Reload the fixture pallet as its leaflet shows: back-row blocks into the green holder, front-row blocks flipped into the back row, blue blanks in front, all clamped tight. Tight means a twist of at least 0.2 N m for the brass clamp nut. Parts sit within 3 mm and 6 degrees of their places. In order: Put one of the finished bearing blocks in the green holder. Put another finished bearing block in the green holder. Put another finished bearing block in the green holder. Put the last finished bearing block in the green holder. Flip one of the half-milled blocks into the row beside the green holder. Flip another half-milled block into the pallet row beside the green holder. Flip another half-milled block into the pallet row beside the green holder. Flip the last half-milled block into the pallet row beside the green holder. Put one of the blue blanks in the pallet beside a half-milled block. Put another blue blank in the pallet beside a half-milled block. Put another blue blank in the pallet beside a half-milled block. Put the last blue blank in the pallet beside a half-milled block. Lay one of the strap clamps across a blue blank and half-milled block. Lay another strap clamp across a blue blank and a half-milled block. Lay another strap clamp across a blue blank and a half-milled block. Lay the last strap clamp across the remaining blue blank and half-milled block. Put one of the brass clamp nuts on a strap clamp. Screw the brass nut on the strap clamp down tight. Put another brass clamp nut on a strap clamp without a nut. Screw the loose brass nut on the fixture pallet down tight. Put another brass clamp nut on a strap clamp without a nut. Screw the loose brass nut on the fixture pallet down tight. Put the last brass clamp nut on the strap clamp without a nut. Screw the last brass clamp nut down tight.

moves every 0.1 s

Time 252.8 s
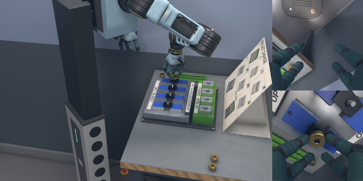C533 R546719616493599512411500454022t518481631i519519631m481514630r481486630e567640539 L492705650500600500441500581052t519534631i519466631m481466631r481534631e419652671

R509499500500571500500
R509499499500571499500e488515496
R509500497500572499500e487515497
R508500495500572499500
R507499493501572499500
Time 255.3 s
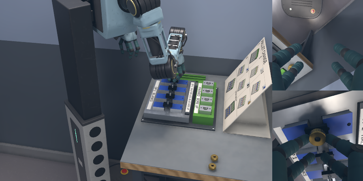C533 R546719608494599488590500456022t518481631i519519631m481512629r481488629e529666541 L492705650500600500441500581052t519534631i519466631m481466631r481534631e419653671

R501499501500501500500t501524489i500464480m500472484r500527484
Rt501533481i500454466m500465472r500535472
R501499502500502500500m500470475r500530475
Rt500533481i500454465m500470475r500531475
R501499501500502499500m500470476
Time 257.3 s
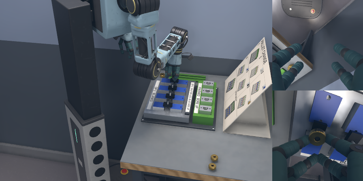C533 R543719612486599499506500400018t517483630i519517631m481505626r481495626e514668546 L492705650500600500441500581052t519534631i519466631m481466631r481534631e419653671

hold
hold
hold
R503499499t501525488i499463477m500476483r500524483
R502499498500500500500t501509497i500486495m500491496r500509496
R502499498500498500500t500499500i500501500m500501500r500499500
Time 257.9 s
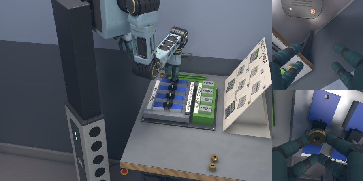C533 R543719612486599499504500400020t517481631i519517631m481505627r481494627e513668546 L492705650500600500441500581052t519534631i519466631m481466631r481534631e419653671

R502500498500496500500t500497500i500503500m500503500r500497500
R502500497500490500500t500496500i500505500m500504500r500496500
R501500496500480500500t501494500i500507500m500512503r500488503
R501499494500464500500t501493500m500514504r500486504
R501499492501448500500t501498500i500503500m500513503r500487503e529497488
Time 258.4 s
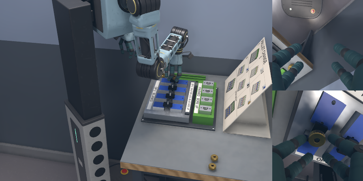C533 R544719611487599495532500405036t518473631i519525631m481518630r481482630e516668545 L492705650500600500441500581052t519534631i519466631m481466631r481534631e419653671

R503499491500438500500t501501500m500508502r500492502e535496487
R504500491500437500500m500505501r500495501e535494488
R504500493500454501500
R502500495500474501500
hold
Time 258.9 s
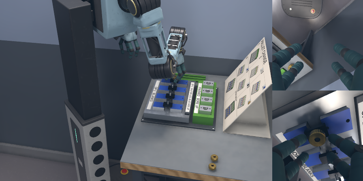C533 R545719608493599488583500445034t518475631i519525631m481524631r481476631e528666541 L492705650500600500441500581052t519534631i519466631m481466631r481534631e419652671

Rm500501500
hold
hold
R501500500t500504500i500495500m500495500r500505500
R501500501500501500500m500495500
Rt500504500i500495500
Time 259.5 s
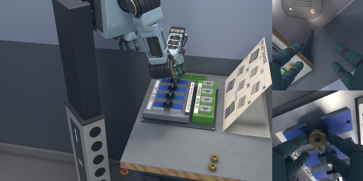C533 R545719609493599488584500446028t518478631i519522631m481522631r481479631e528666542 L492705650500600500441500581052t519534631i519466631m481466631r481534631e419652671

Rt500504500i500495500m500495500r500505500
Rt500504500i500495500
R499499499500501500500t500499500i500499500m500495500r500504500
Rm500495500r500505500
hold
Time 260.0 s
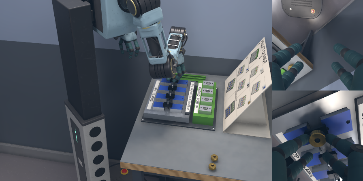C533 R545719609493599488583500445025t518479631i519520632m481516631r481484631e528666542 L492705650500600500441500581052t519534631i519466631m481466631r481534631e419652671

Rm500495500r500504500
R499500499501501500500t500505499i500490497m500493498r500507498
Rt500518493i500471486m500475486r500525486
R499499499500502500500t500529485i500457472m500463472r500537472
R499499500500505500500t500531483i500455466m500465470r500535470
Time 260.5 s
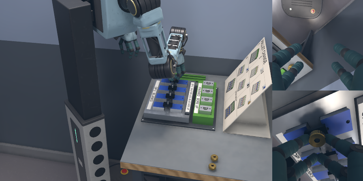C533 R545719609492599489583500444020t519482630i519517631m481505628r481495628e528666542 L492705650500600500441500581052t519534631i519466631m481466631r481534631e419652671

R499499500500510500500t500531483i500454466
R498499501500519500500m500466471r500534471
R497499502500527500500
R497499502500532500500
R497499503500535499500
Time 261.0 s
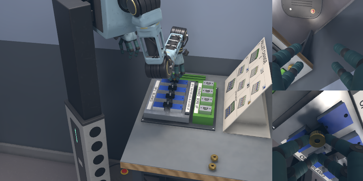C533 R545719610489599491565500424019t517482630i519517631m481505627r481495627e524667543 L492705650500600500441500581052t519534631i519466631m481466631r481534631e419652671

R497499503500536499500
R497499503500537499500
R496499502500537500500e481502505
R495499501500535500500e482501504
R493499500500525501500
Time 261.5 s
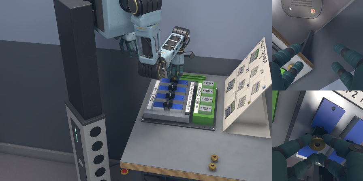C533 R546719612487599497520500402014t519485629i519514630m481505627r481495627e516668545 L493705650500600500441500581052t519534631i519466631m481466631r481534631e419652671

hold
hold
Rt499523487i500463470
Rt499523487i500464471m500465470r500536470
Rt498517490i500468473m500464469
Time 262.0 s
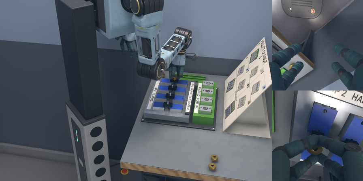C533 R548720611487599499507500400000t520495625i519503626m481505627r481495627e515668545 L493705649500600500441500581052t519534631i519466631m481466631r481534631e418652671

Rt499515492i500472477m500467474r500533474
R485498501500499501500t499502500i500488493m500485491r500515491
Rt499486505i500512503m500510502r500490502
Rt499480506i500521504m500520503r500480503
Rt499479505i500523504m500519503r500481503
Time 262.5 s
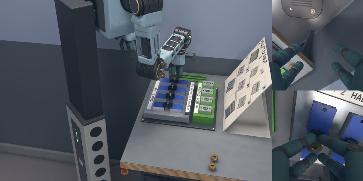C533 R547719611487599499507500400002t521491627i519508628m481508628r481492628e514668545 L493705649500600500441500581052t519534631i519466631m481466631r481534631e418652671

Rt498482503i500518502
Rt498493501i500508501
Rt499501500i500501500
Rt499505499i500497500
hold
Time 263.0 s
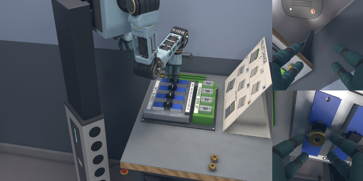C533 R543719612486599499508500400040t519472631i519528631m481525631r481475631e514668546 L492705650500600500441500581052t519534631i519466631m481466631r481534631e419652671

Rt500502500
hold
hold
hold
hold
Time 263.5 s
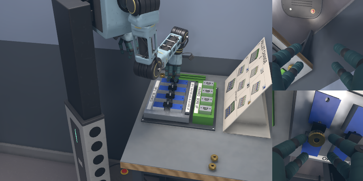C533 R544719612486599499508500400034t519475631i519525631m481525631r481475631e514668546 L492705650500600500441500581052t519534631i519466631m481466631r481534631e419652671

hold
hold
R500499499
hold
hold
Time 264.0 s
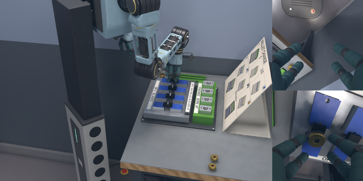C533 R544719612486599499508500400034t519475631i519525631m481525631r481475631e514668546 L492705650500600500441500581052t519534631i519466631m481466631r481534631e419652671

hold
R499500498500492500500
R498500496500481500500
R499499494501463500500
R501499492501447500500
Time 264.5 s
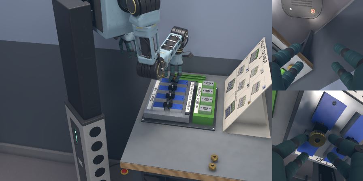C533 R544719611487599495533500406034t519475631i519525631m481525631r481475631e517668545 L492705650500600500441500581052t519534631i519466631m481466631r481534631e419652671

R503499491500437500500e535496487
R505500491500436500500
R505500492500453500500
R503500495500474501500
hold
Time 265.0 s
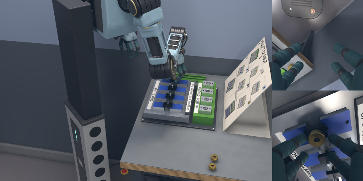C533 R546719608493599488585500447034t519475631i519525631m481525631r481475631e528666541 L492705650500600500441500581052t519534631i519466631m481466631r481534631e419653671

hold
R499499499500499500500
hold
hold
Rt500505500i500495500m500496500r500504500
R499500500
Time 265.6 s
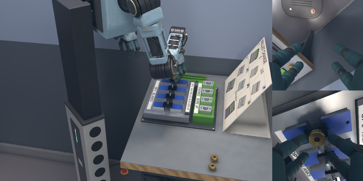C533 R546719608493599488586500449030t519477631i519523631m481523631r481477631e529666541 L492705650500600500441500581052t519534631i519466631m481466631r481534631e419653671

R499500500500501500500t500505500i500495500m500496500r500504500
Rt500505500i500495500m500496500r500504500
Rt500500499i500495500m500496500r500504500
Rt500499500i500500499m500496500r500504500
R500500499500501500500i500500499m500496500r500504500
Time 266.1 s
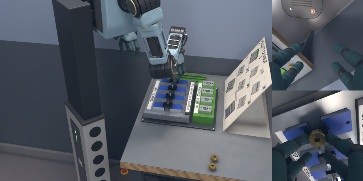C533 R546719609493599488585500448026t519479631i519520631m481518631r481483631e529666542 L492705650500600500441500581052t519534631i519466631m481466631r481534631e419653671

Rm500496500r500504500
Rm500496500r500504500
R499500500500501500500m500496500r500504500
R499500500500503500500m500496500r500504500
R499499500500506500500t500508498i500491498m500492497r500508497
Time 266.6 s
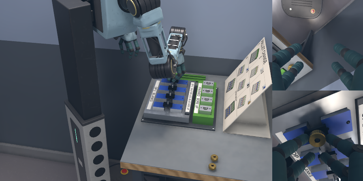C533 R546719609493599488584500446026t519479631i519520631m481512631r481488631e528666542 L492705650500600500441500581052t519534631i519466631m481466631r481534631e419653671

R498499500501509500500t500520492i500472488m500475486r500525486
R498499500501512500500t500530484i500458473m500463472r500537472
R498499500500514500500t500532481i500456468m500465470r500535470
R498499500500515500500i500455467r500535470
R499499500500511500500
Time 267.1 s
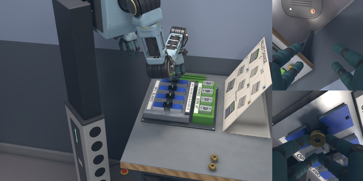C533 R545719609490599489573500432019t518482630i519518630m481505628r481496628e526667542 L492705650500600500441500581052t519534631i519466631m481466631r481534631e419653671

hold
Rt501531483
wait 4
R499498498
hold
hold
hold
R499498499500509499500
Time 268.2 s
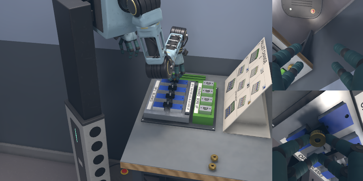C533 R545719609490599490571500430019t518483630i519518630m481505628r481496627e525667542 L492705650500600500441500581052t519534631i519466631m481466631r481534631e419653671

R498498500500516499500
R499498500500515500500
hold
hold
hold
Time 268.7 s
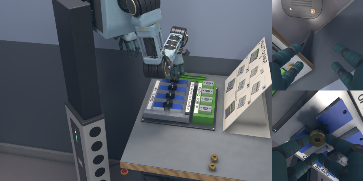C533 R544719610489599491561500421019t518482630i519518630m481505628r481496628e523667543 L492705650500600500441500581052t519534631i519466631m481466631r481534631e419653671

R500499498501502499500
hold
hold
hold
R500498499t501517493i499474487m500480487r500520487
R500497499t500499500i500500501m500501500r500499500
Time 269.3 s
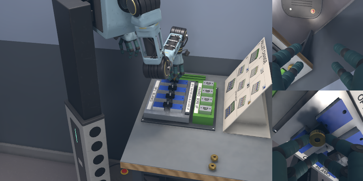C533 R544719610489599491561500421020t518482630i519518630m481505628r481495628e523667543 L492705650500600500441500581052t519534631i519466631m481466631r481534631e419653671

Rt500498500i500502500m500502500r500498500
Rt500497500i500504500m500504500r500496500
Rt500493500i500508499m500513501r500486501
Rt501492500i500508500m500515502r500485502
Rt501495500i500503500m500514502r500486502
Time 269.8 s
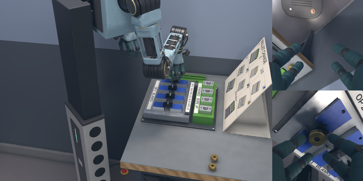C533 R544718610489599492560500420038t518472631i519526631m481519629r481481629e522667543 L492705650500600500441500581052t519534631i519466631m481466631r481534631e419653671

R499498499t501500501m500509502r500491502
R499490499500499500500t500502500
R499482499501497501500t500502500
R498480503503485502500
R497483507505471503500m500501500r500499500e518496500
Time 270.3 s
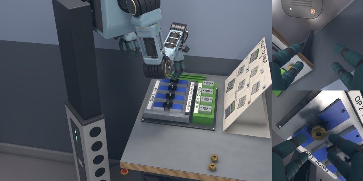C533 R544714610489599493567502426036t519474631i519526631m481525631r481475631e523667543 L492705650500600500441500581052t519534631i519466631m481466631r481534631e419653671

R496488512507457503500
R496492514509447504500
R496495516511440504500
R495497517512435504500
R494498519513431504500
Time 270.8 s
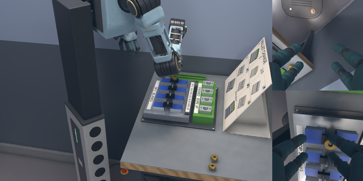C533 R542711617488599496599512496035t519474631i519526631m481526631r481474631e533665544 L492705650500600500441500581052t519534631i519466631m481466631r481534631e419653671

R494500519513430503500
R494501520514429502500
R495501520514428502500
R495502520515428501500
R495502520515428500500
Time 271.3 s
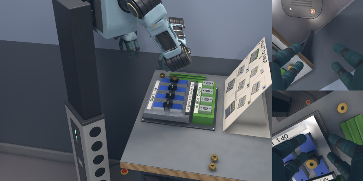C533 R540711625486599501563508577035t519474631i519526631m481526631r481474631e543660548 L492705650500600500441500581052t519534631i519466631m481466631r481534631e419653671

R494503520515428499500
R494504520516429498500
R494505520516429497500
R494505519516429496500
R494506519516429495500
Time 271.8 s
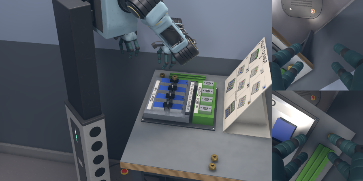C533 R537714634484598508458486590035t519474631i519526631m481526631r481474631e550654553 L492705650500600500441500581052t519534631i519466631m481466631r481534631e419653671

R494507519516429494500
R495508520516429493500
R495509520517429492500
R495510520517429492500
R495512519517429491500
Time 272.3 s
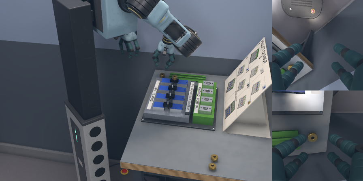C533 R534718643482597513402481508035t519474631i519526631m481526631r481474631e553650560 L492705650500600500441500581052t519534631i519466631m481466631r481534631e419653671

R494515519517430490500
R494519518517433489500
R495522516515444490500
R497524511512458492500
R498518506507474495500
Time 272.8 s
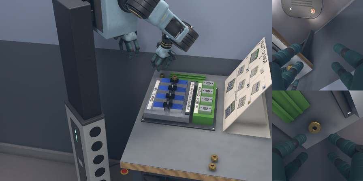C533 R532726650480596518427498432035t519474631i519526631m481526631r481474631e551647568 L492705650500600500441500581052t519534631i519466631m481466631r481534631e419653671

hold
hold
hold
hold
hold
R500507499
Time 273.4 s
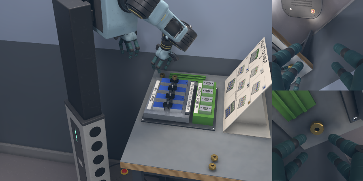C533 R532728651480596518432500427035t519474631i519526631m481526631r481474631e549648569 L492705650500600500441500581052t519534631i519466631m481466631r481534631e419653671

R500514500501501501500
R499520500
R499521499
R499516499
hold
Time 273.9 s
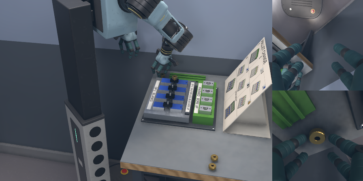C533 R532735651479596519432500427035t519474631i519526631m481526631r481474631e546649571 L492705650500600500441500581052t519534631i519466631m481466631r481534631e419653671

hold
hold
hold
R500500499t500505500i500495500m500495500r500505500
Rt500510500i500491500
Rt500504500i500496500m500495500r500505500
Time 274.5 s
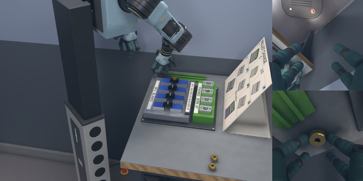C533 R532736651480596519432500427024t519480631i519521631m481522631r481478631e545649571 L492705650500600500441500581052t519534631i519466631m481466631r481534631e419653671

Rt500505500i500496500m500495500r500505500
Rt500499500i500501500m500495500r500505500
Rt500501500i500499500m500499500r500501500
Rt500504498i500493498m500496498r500504498
Rt500508497i500488496m500491496r500509496
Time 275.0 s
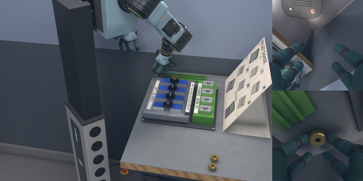C533 R532736651480596519432500427023t519481631i519520631m481517630r481483630e545649571 L492705650500600500441500581052t519534631i519466631m481466631r481534631e419653671

R499495498t500509497i500486495m500489496r500511496
R499488497
R500475494500499500500i500486496e518493489
R501464487500497500500
R503457470500494500500
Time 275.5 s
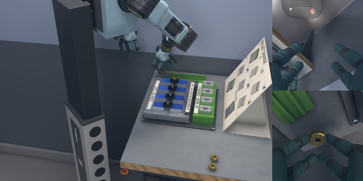C533 R532728649480596519433501426022t519482630i519519631m481507627r481493627e550648568 L492705650500600500441500581052t519534631i519466631m481466631r481534631e419653671

R505455451499491500500
R507459435499488500500
R507466426499486500500
R507475425499486500500
R506482427499486501500
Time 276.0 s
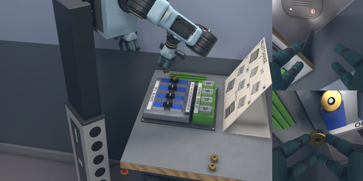C533 R536713623478596516446502416022t519482630i519519631m481507627r481493627e565642545 L492705650500600500441500581052t519534631i519466631m481466631r481534631e419653671

R506488428499486501500
R506494431499487501500
R505502440499489501500
R504508453499491501500
R502508470
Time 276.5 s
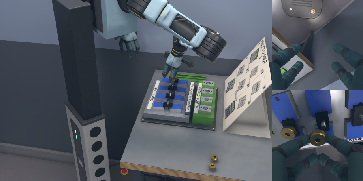C533 R540713599475596512459501409022t519482630i519519631m481507627r481493627e567635522 L492705649500600500441500581052t519534631i519466631m481466631r481534631e419653671

R501505485
hold
R499500498499499500500
R499500499
hold
